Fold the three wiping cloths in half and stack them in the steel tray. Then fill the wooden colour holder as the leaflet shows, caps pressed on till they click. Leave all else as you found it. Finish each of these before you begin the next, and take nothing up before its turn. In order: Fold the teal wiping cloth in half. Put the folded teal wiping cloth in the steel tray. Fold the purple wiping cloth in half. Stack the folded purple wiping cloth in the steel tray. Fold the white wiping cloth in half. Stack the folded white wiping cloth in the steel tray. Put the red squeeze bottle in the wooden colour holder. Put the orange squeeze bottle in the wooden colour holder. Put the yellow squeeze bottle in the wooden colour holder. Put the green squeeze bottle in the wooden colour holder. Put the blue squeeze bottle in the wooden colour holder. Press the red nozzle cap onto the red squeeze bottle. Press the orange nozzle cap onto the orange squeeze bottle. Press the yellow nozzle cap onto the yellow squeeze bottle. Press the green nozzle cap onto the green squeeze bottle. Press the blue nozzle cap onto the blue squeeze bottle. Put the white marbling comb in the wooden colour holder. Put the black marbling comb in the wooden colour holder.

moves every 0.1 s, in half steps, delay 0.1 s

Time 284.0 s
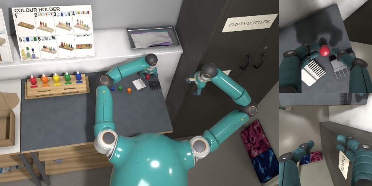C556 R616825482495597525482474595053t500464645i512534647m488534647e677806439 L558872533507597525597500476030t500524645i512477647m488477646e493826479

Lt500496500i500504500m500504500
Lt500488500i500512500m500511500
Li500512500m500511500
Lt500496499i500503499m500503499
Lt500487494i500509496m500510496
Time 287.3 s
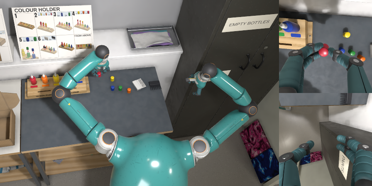C556 R616825482495597525482474595053t500464645i512534647m488534647e677806439 L479845511492598517597504524010t500513643i512487645m488484646e440815450

L409494483498484501500
L409494483496484501500
L410494485497484503500e477492457
L410494485499484503500e479492459
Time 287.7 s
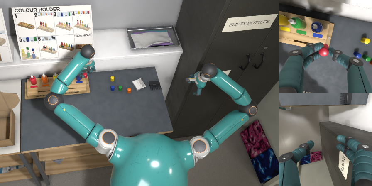C556 R616825482495597525482474595053t500464645i512534647m488534647e677806439 L459844506489598514593506536010t500513643i512487645m488484646e433815440

L410494485499484503500
L407496484497484503500
L407496484499484503500
L410496485499484503500
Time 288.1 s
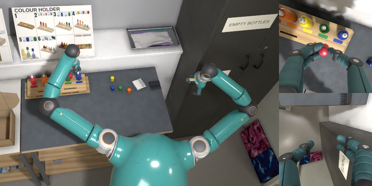C556 R616825482495597525482474595053t500464645i512534647m488534647e677806439 L439843502486598511588507547010t500513643i512487645m488484646e429814432

L410494485498484501500t500476488m500526487
L409494487496484501500
L408498492497484503500
L409500500499484503500
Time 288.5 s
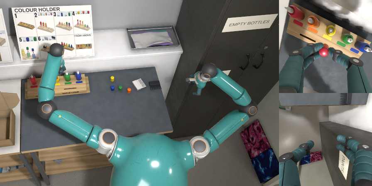C556 R616825482495597525482474595053t500464645i512534647m488534647e677806439 L419842499484599507582509557010t500513644i512488645m488485646e427815428

L407500507499484503500
L411502512499486504500
L421502515499486504500
L429500514499488504500
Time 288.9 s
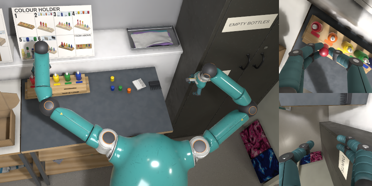C556 R616825482495597525482474595053t500464645i512534647m488534647e677806439 L399842500483598504574510566010t500513644i512488645m488485646e429815432

L446500510499492503500
L465500508499494503500
L483500506
hold
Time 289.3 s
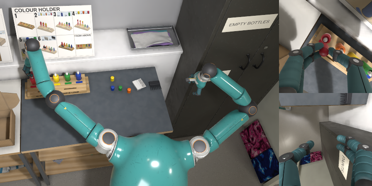C556 R616825482495597525482474595053t500464645i512534647m488534647e677806439 L388843501482598501570512571010t500513644i512488645m488485646e434814442

L498498501501500502500
hold
L501500502
L499502503
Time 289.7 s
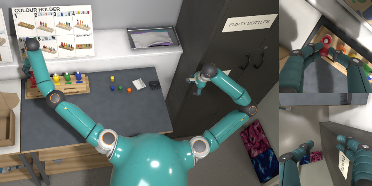C556 R616825482495597525482474595053t500464645i512534647m488534647e677806439 L388843502481598502570512571010t500513644i512488645m488485646e435814442

L497504503
L494504506499500498500
L491506510
L491508510
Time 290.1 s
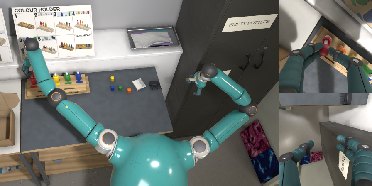C556 R616825482495597525482474595053t500464645i512534647m488534647e677806439 L387844503482598501570512571010t500513644i512488645m488485646e436814445

L492512507499500498500
L495514504
L499514503
L497512499
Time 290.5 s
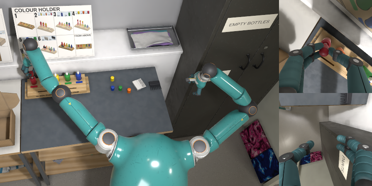C556 R616825482495597525482474595053t500464645i512534647m488534647e677806439 L386846504483599501570511571010t500513644i512488645m488485646e441813450

L500510500
L500506500499500498500
hold
hold
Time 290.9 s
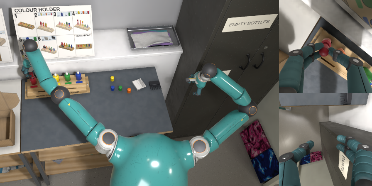C556 R616825482495597525482474595053t500464645i512534647m488534647e677806439 L385848504484599501570511570010t500513644i512488645m488485646e439815449

hold
L500502500
L501504502
L500506500
L500508500
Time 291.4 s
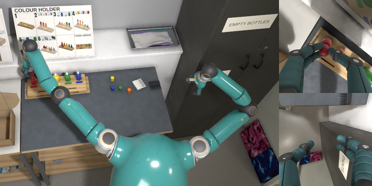C556 R616825482495597525482474595053t500464645i512534647m488534647e677806439 L385849504484599501570511570010t500513644i512488645m488485646e440815449

L498508501
L500506500
hold
hold
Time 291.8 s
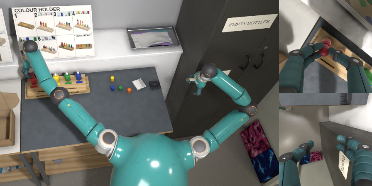C556 R616825482495597525482474595053t500464645i512534647m488534647e677806439 L385850504484599501570511570010t500513644i512488645m488485646e438816448

hold
L498502501
L496504501
L496506501
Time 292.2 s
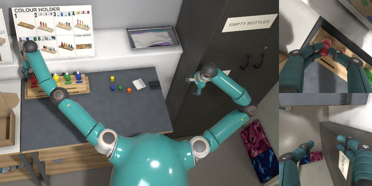C556 R616825482495597525482474595053t500464645i512534647m488534647e677806439 L385850504484599501570511571010t500513644i512488645m488485646e438816448

L498506501
L498506501
L498504501
L498506501
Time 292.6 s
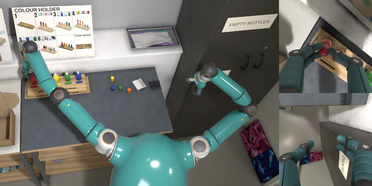C556 R616825482495597525482474595053t500464645i512534647m488534647e677806439 L385851504484599501570511570010t500513644i512488645m488485645e438817448

L496508501
L496510501
L496512501
hold
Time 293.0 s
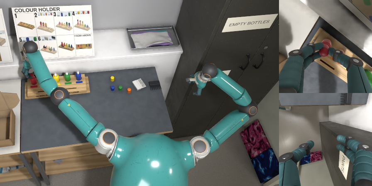C556 R616825482495597525482474595053t500464645i512534647m488534647e677806439 L385852504484599501570511570010t500513644i512488645m488485645e439817449

hold
L494514502
L492516503
L492520503i500519491m500526487
L491522503
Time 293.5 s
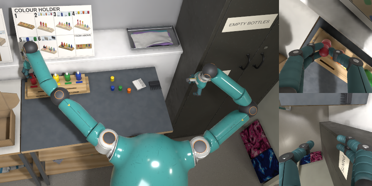C556 R617825482495597525482474595053t500464645i512534647m488534647e677806439 L385852504484599501570511570010t500513644i512488645m488485645e438817449

L491524503t500474485i500520491m500522491
L491526503
hold
hold
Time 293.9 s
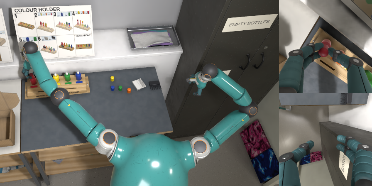C556 R617825482495597525482474595053t500464645i512534647m488534647e677806439 L385852504484599501570511570009t500512643i512488645m488484645e438817449

L491520503
L492516503
L494512502
L496508499
L496504499
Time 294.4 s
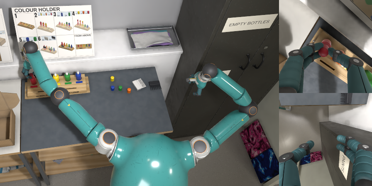C556 R617825482495597525482474595053t500464645i512534647m488534647e677806439 L385852504484599501570511570009t500512643i512487645m488484645e438817449

L498500501
L500496500
L500494500
L500494500
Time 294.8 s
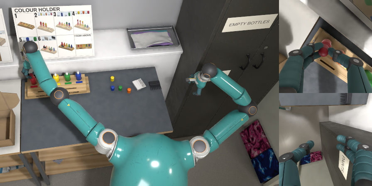C556 R616825482495597525482474595053t500464645i512534647m488534647e677806440 L385852504484599500570511570010t500512643i512487646m488484646e438817448

hold
hold
L500500500
hold
hold
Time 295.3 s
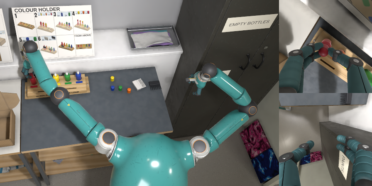C556 R616825482495597525482474595053t500464645i512534647m488534647e677806439 L385851504484599501570511570010t500512643i512487646m488484646e439816449

L500498500
L500494500
L500494500
L500494500
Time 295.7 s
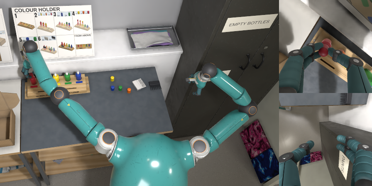C556 R616825482495597525482474595053t500464645i512534647m488534647e677806439 L385850504484599501570511570010t500512643i512487646m488484646e439816449

hold
hold
hold
L500504500
L500508500
